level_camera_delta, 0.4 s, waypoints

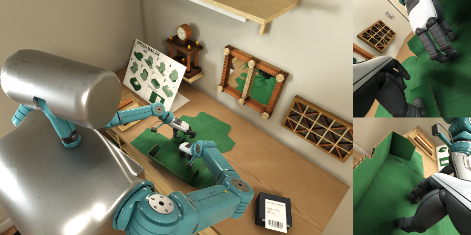R 45 983 649, 0 100 0, -57 0 82, 44, tips 16 14 124, 21 73 124, 4 74 124. L 47 975 776, 25 97 1, -93 24 27, 30, tips 18 -15 107, 16 -78 107, 6 -43 74. Base. Camera 1000, 0 73 69, 100 0 0

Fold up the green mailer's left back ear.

R501515496500499500485t499507500i500498500m500500500 L506515497502499504500t498501500i500500500m500500501 B500500500
